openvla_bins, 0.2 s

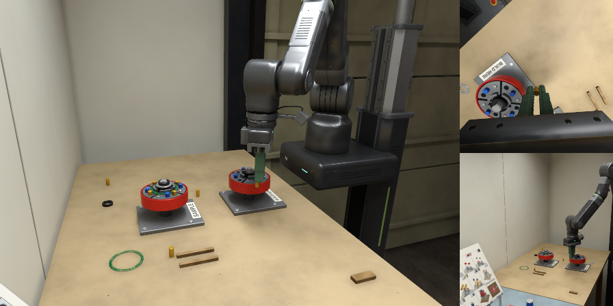R 69 53 754, -1 95 31, -20 30 -93, 9. Base. Camera 395, 1 -95 -31

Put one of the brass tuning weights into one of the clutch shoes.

134 105 145 128 108 122 0 128 128 128
